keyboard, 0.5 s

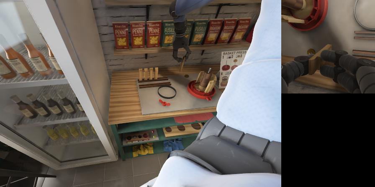R 314 416 828, 25 97 3, -96 25 -9, 7, tips 0 -33 177, 15 -4 167, -15 -4 167. Base. Camera 638, 0 68 73, 100 0 0

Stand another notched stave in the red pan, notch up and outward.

> d80 f27 s28 e43 x7
